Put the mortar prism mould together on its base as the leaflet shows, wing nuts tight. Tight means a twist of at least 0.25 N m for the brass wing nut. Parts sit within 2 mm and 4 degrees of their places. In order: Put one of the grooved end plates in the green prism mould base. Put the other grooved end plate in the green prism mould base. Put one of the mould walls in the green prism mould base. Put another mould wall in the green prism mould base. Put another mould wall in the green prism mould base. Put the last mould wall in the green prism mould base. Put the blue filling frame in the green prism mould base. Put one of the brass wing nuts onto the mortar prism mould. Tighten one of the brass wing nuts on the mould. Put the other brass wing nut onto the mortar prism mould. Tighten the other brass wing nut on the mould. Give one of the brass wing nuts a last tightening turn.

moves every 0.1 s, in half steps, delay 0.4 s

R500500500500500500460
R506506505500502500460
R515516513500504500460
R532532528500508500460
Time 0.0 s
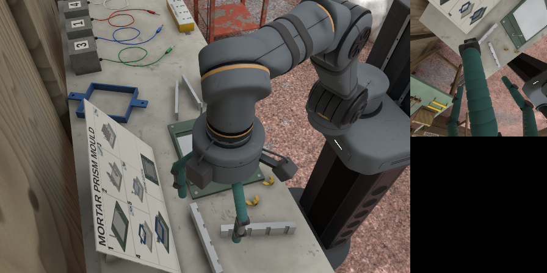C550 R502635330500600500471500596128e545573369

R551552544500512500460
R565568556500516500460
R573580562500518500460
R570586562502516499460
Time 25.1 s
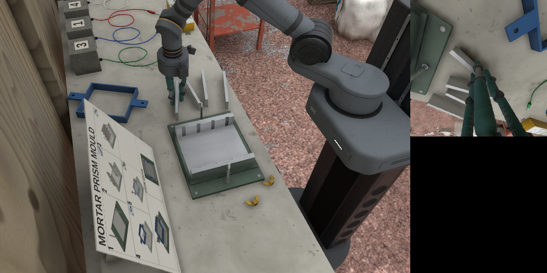C550 R472713480500600500400500497021e511595467

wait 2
R500486500
R500470500
R500438500
R502410499
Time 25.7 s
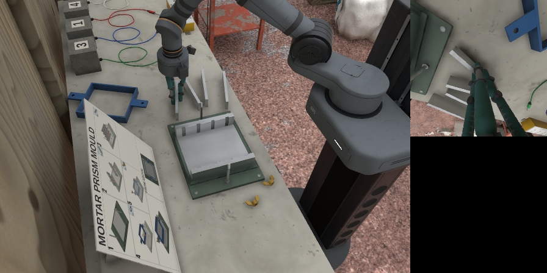C550 R472713480500600500400500497017e511595467

R502392493
R504390482500498500500
R511414446499492498500
R519444410499488498500
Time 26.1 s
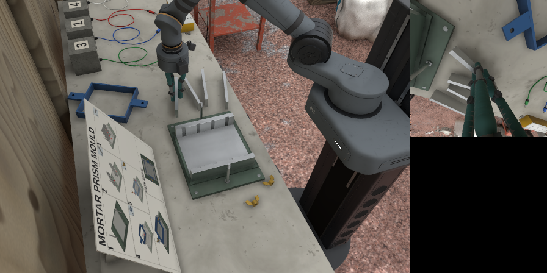C550 R472707480500600500400500497017e513591466

R525472388502486499500
R526490382502486499500
R527498384499486498500
R526498387497486500500e515488448
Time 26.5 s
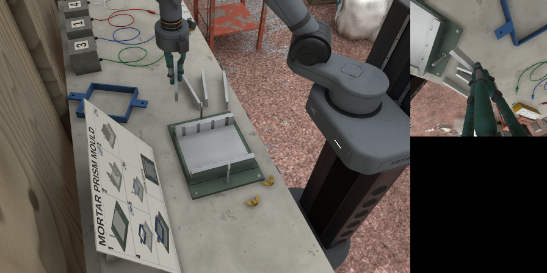C550 R474686475499600500400499495017e522580461

R528496385497486500500e515490448
R529498387499486498500
R525506395499486498500
R519518410499488498500
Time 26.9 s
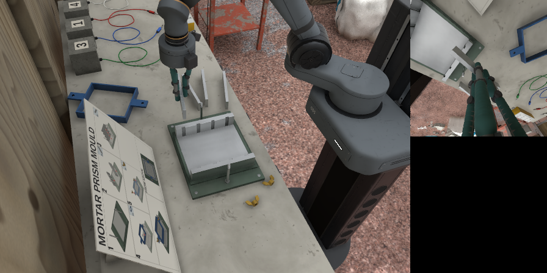C550 R479683450500600501401500484017e527574447

R511542446
R505560481500498500500
R502554499
R500536503
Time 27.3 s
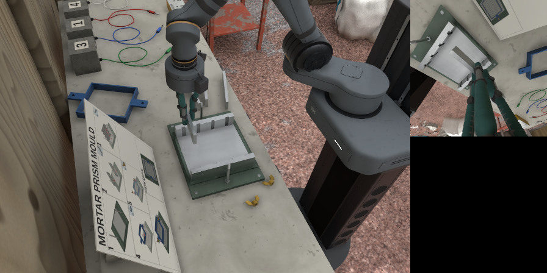C550 R484683426500600500403500474017e529572435

R501514502
hold
hold
hold
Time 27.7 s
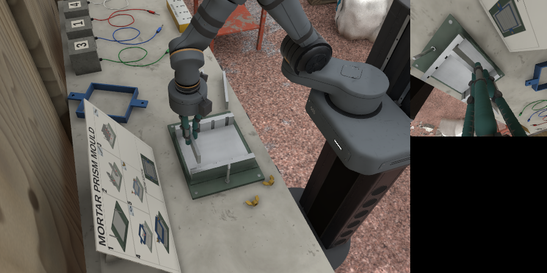C550 R485695418500600500404500471017e523576429

R499502498
R499506498500498500500
R499508498
R500508500
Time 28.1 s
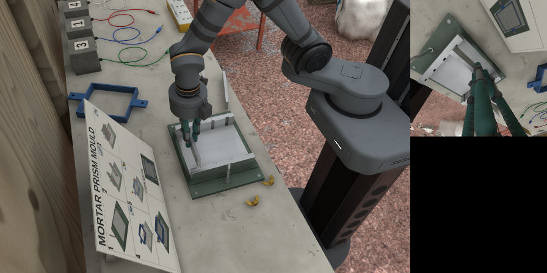C550 R486697418500600500404500471017e522577428

hold
hold
R501498502500500500500
hold
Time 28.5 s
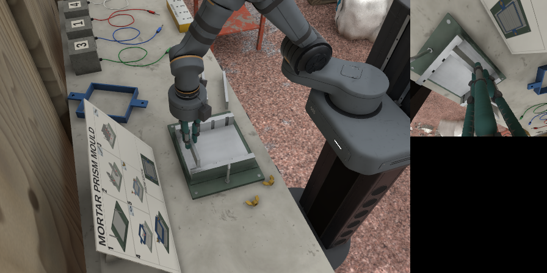C550 R485699418500600500405500470017e520578428

hold
hold
hold
R500506500
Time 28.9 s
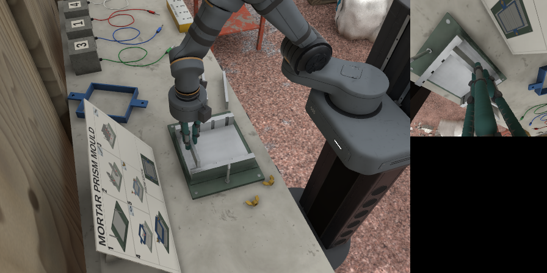C550 R485699418500600500404500470017e520578428

R500516500
R500524500
R500526500
R501524502
R501520502
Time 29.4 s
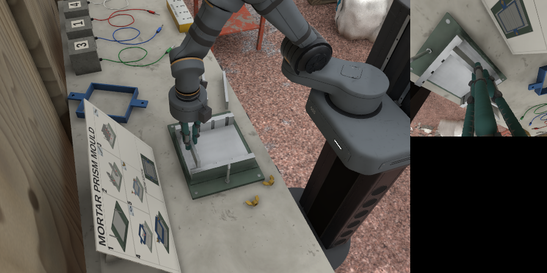C550 R485700418500600501404500471017e520579428

R503514500
R500508500
R500504500
hold
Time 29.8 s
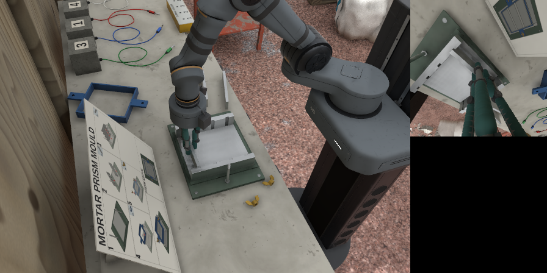C550 R485706418500600501404500470017e516582426

hold
R500498500500500500500
hold
hold
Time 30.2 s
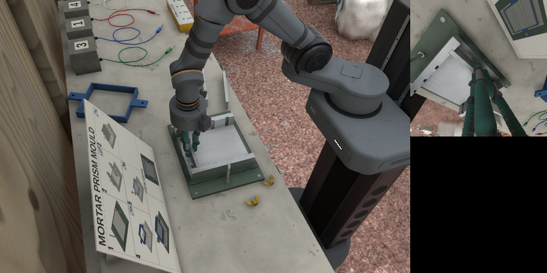C550 R485709418500600500404500471017e514584426

hold
R500496500
hold
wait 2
R500500500500500500518
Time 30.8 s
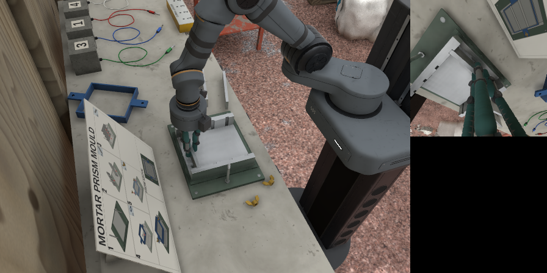C550 R485709418500600500404500471017e514584426

hold
hold
hold
hold
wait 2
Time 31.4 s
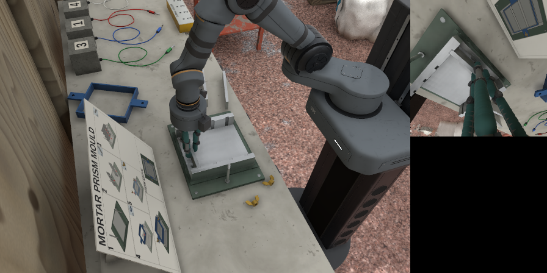C550 R485708418500600500404500471027e514584426

hold
R500488500
R502472499
R502444499
R502420506
R500414533
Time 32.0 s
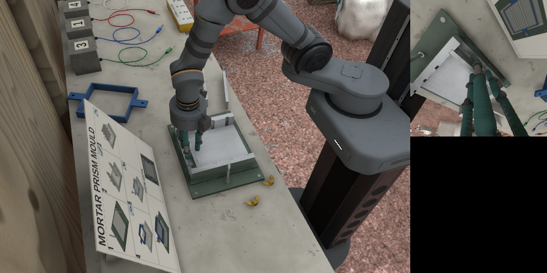C550 R485709418500600500404500471035e514584426

R499424564502498499504
R497452595502496499500
R496480614499496498500
R497496621499496498500
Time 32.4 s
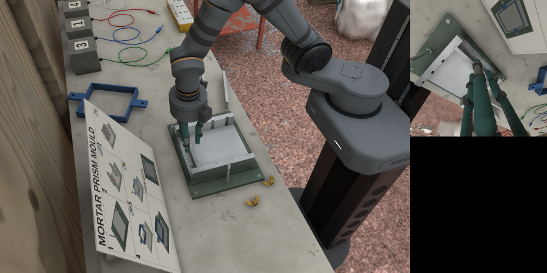C550 R485697419499600500404500470035e522577429

R498500622500496500500
R498500620
R498500620502496499500
R496502619
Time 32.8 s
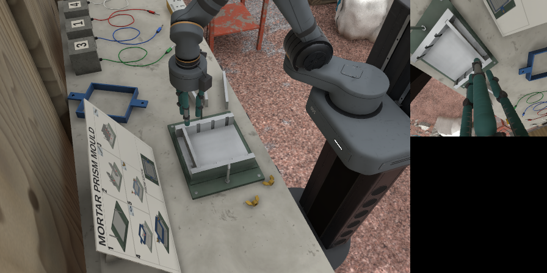C550 R485686437500600500405500468039e529572441

R496504616501496502500
R499510607501496502500
R499522594
R498546560500498500500
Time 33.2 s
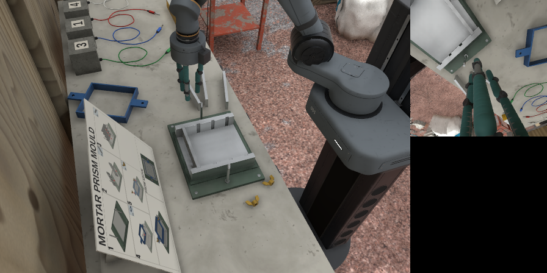C550 R485686463500600500406500465039e530574456

R498564530
R497556510
R500536500
R500518497
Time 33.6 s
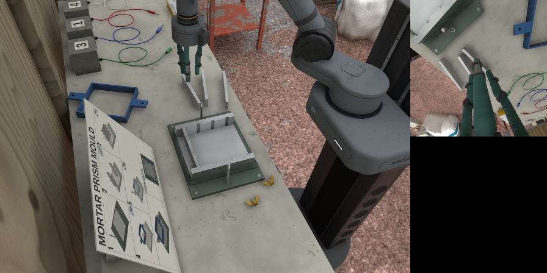C550 R485688486500600499407500463039e529579469

hold
hold
hold
R500512500
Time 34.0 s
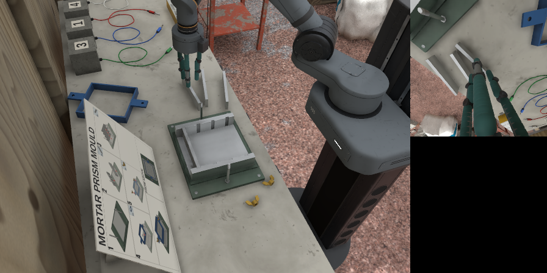C550 R485700490501600499407500462040e524585474

R500528500503500500500
R500542500
R499548498
R500542500
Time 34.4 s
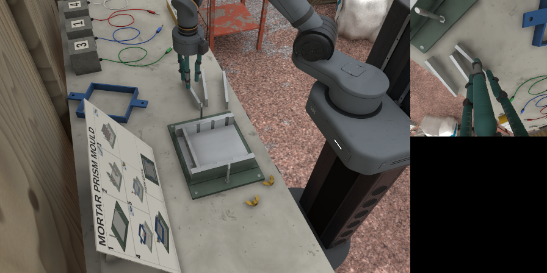C550 R485701490500600499407500462039e524585474

R500532500
R500516500
R500504500
hold
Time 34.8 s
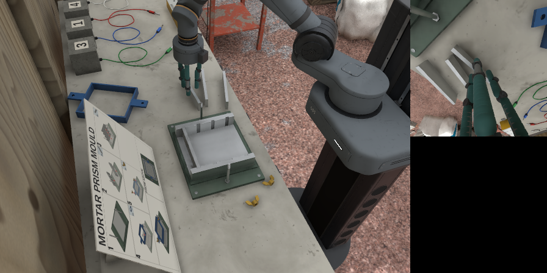C550 R485710490500600500407500462040e520590475

R500500500500502500469
hold
R500500500500500500500
hold
hold
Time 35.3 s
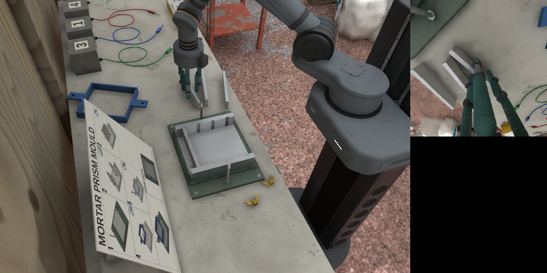C550 R485713490500600501407500462040e518592475

hold
hold
hold
hold
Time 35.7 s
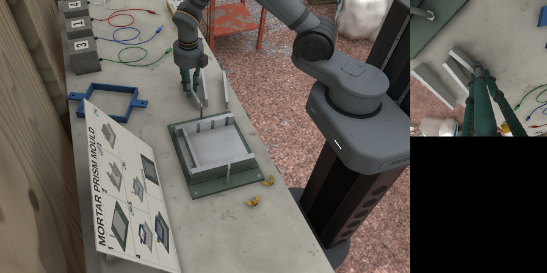C550 R485713490500600501407500463020e518592475

hold
R500486500
R500466500
R500434500
R502404499
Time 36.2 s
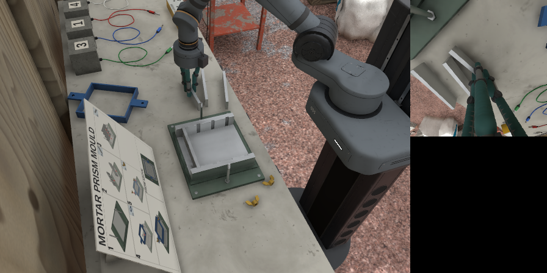C550 R485713490500600501407500463017e518592475

R504386489
R509388473
R523420437500502500500
R537456404500504500500
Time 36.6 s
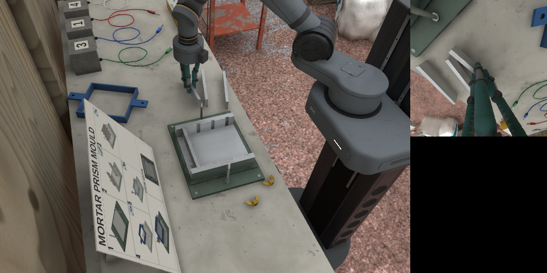C550 R485706490500600500407500463017e521588474

R546480386499504498500
R547492384499504498500
R545498385499504498500
R545498385498504497500e525484448
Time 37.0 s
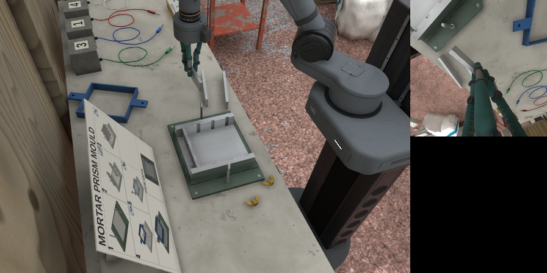C550 R488684481499600501407499464017e535573463

R547498384498504497500e524486449
R546500386499504498500e523488447
R543504392499504498500
R538514405
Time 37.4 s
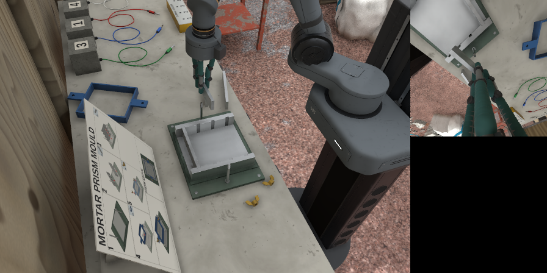C550 R498683456499600501406499467017e542567450

R524540439499502498500e474512469
R511562474e449528483
R504558495e456528491
R500538500e472522496
